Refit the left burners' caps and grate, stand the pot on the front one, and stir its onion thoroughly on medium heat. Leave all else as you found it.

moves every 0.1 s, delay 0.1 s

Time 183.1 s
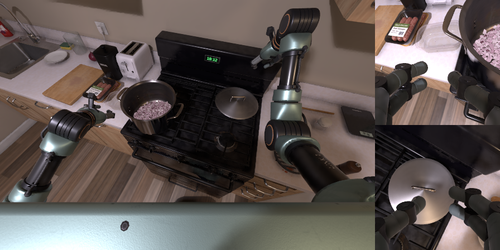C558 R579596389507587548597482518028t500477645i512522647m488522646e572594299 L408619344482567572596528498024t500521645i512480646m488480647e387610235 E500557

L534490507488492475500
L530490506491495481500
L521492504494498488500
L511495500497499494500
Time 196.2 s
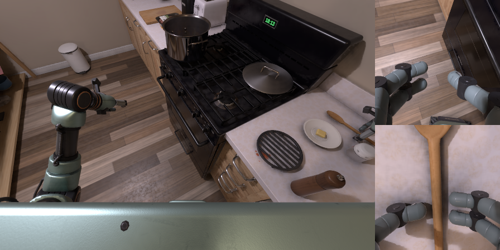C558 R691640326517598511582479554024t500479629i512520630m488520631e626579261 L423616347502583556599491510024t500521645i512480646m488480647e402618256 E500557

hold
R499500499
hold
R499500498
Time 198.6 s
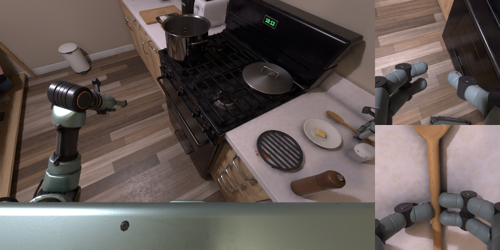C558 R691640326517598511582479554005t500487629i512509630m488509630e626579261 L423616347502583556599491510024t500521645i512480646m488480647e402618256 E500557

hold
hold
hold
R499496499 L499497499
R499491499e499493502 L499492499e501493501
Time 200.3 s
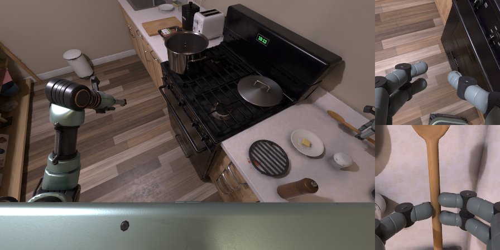C558 R691638326517598511582480554005t500487629i512509630m488509631e626580261 L423614347502583556599491510024t500521645i512480646m488480647e402618257 E500557

R498476499e499478502 L499477499e501478501
R498476499e499478502 L499478499e501478501
R498475498e499477502 L499476499e501478501
R499478498e499478503 L498479498e501479499
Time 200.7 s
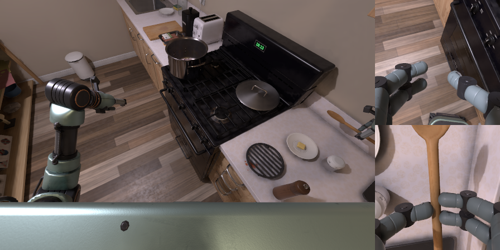C558 R691638326517598511582479554005t500487629i512509630m488509631e626580261 L423614347502583556599491510024t500521645i512480646m488480647e402618257 E500557

R499482498e498479504 L499483498e502480496
R498490499e498487504 L499491498e502488497
R498495499
hold
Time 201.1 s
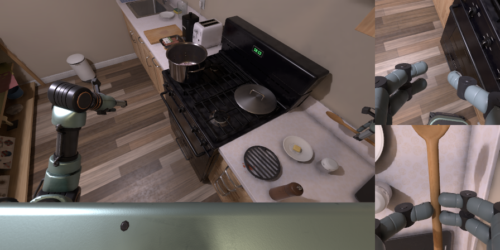C558 R691641326517598511582480554005t500487629i512509630m488509631e625579262 L423616347502583556599491510024t500521645i512480646m488480647e402618256 E500557

hold
hold
hold
R493498502500501501500 L502501502501502498500t500508500i500492500m500492500
R486498507500502503500 L508503507501504496500t500512500i500488500m500488500
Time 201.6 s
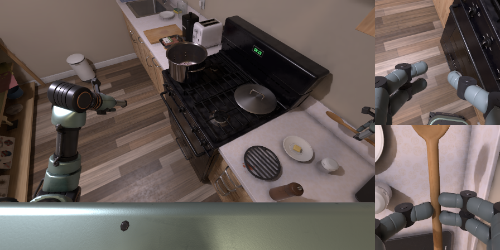C558 R691640326517598511582479554005t500487629i512509630m488509631e626579261 L423616347502583556599491510024t500521645i512480646m488480647e402618256 E500557

R473499515499503505500 L517507514502508493500m500490500
R461501521499503506500 L526511520503512489500
R451502527499505507500 L535515526504515485500
R444502529498507508500 L541516529505517482500
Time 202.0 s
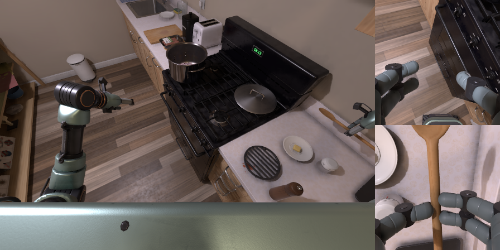C558 R678641333510599510585486551005t500487629i512509630m488509631e622583265 L432619354520580557598479496047t500533645i512469646m488468647e408619258 E500557

R441499529498508508500 L545515529507517480500
R439498529499509508500 L547514529509517478500
R441497528499510507500 L547512528510515476500
R441496527499511506500 L546511527510513475500
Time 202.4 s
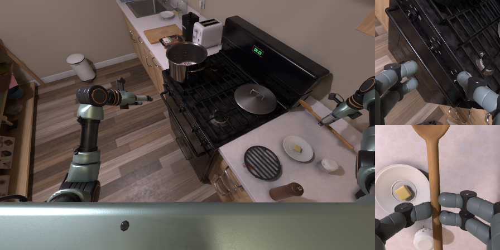C558 R658642344502600507591495542005t500487629i512509630m488509631e616588271 L450625365550567556587457474048t500533645i512468646m488468647e415621261 E500557

R440495527499512506500 L545512526510511475500
R440494527499514506500 L543511525511509475500
R441493527500515506500 L539512522511507476500
R439493528501516505500 L535512519510506477500
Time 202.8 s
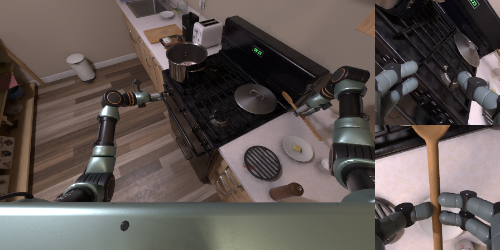C558 R634640356495600506597504525005t500487629i512509630m488509631e607592279 L469629376577538552562436454048t500533645i512468646m488468647e425621267 E500557

R440494527501517505500 L524509513507504483500
R440494527501518506500 L513505506505501489500
R441494527502519506500 L505501501503500495500
R441494527503520506500
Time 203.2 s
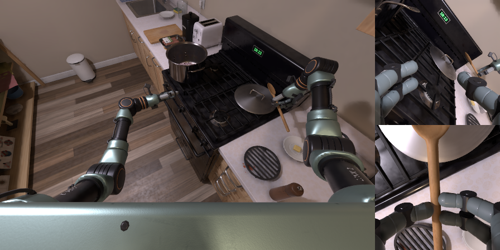C558 R606638369488599510599512498005t500487629i512509630m488509631e591596288 L481633382586511550542429444048t500533645i512468646m488468647e432619273 E500557

R441495527503520506500
R441496528503521507500m500494497
R442497528503522507500 L499500499
R442498528503522508500
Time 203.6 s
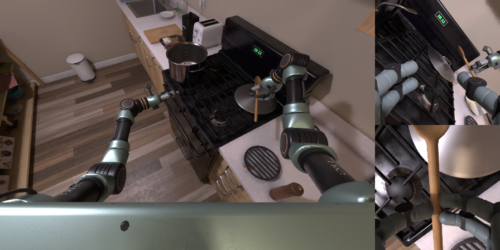C558 R583637381483597518593521470005t500487629i512509630m488509631e578597295 L481633382586510550541429443048t500533645i512468646m488468647e433619273 E500557

R440499527504522509500
R441499526504522509500
R441500524504521509500
R440501524504521510500
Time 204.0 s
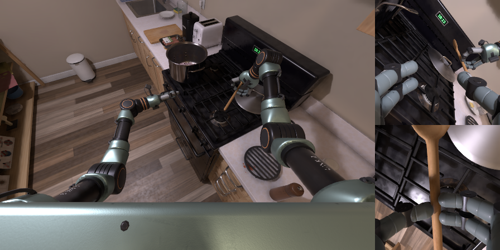C558 R561637392479594527579532447005t500487630i512509630m488509631e567596298 L481633382586510550541429443048t500533645i512468646m488468647e433619273 E500557

R439502522504521511500
R439502521504521511500
R444502517504518511500
R452502513504515510500
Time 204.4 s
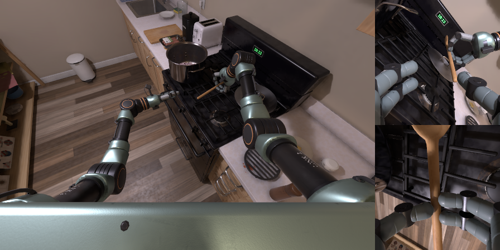C558 R533638403475589539551546428005t500487630i512509630m488509631e550593301 L481633382586510550541429443048t500533645i512468646m488468647e433619273 E500557

R465502507503511507500
R478500504503507505500
R490499501
hold
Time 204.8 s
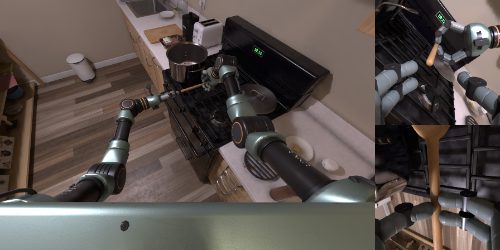C558 R521639407473585546537553424005t500487630i512509630m488509631e545592301 L481633382586510550541429443048t500533645i512468646m488468647e433619273 E500557

hold
hold
hold
R501498497
R502498497 L501498499
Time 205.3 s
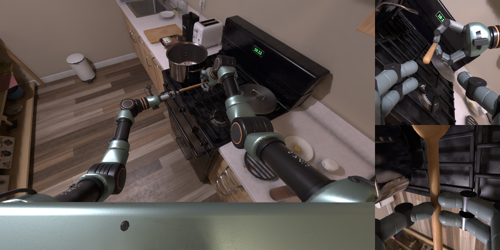C558 R520639407473584547536554424005t500487630i512509630m488509631e545592300 L481633382586510550541429443048t500533645i512468646m488468647e433619273 E500557

R503499497
R502499498
hold
hold
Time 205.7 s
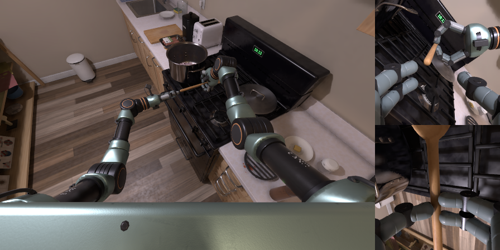C558 R520640407472584547536554424005t500487630i512509630m488509631e545593300 L481633382586510550541429443048t500533645i512468646m488468647e433619273 E500557

L504497501500500501500
L510495504499500501500
L520494508499499502500
L528496512
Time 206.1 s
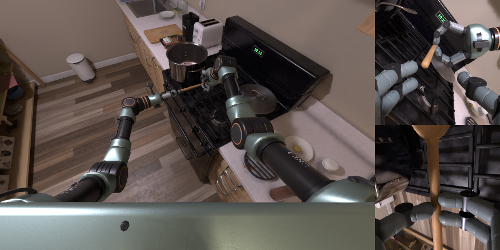C558 R521639407473584547536554424005t500487630i512509630m488509631e545593300 L484632384586511550542429444048t500533645i512468646m488468647e434618274 E500557

L533498515
L533500515
L530500513
L526499511
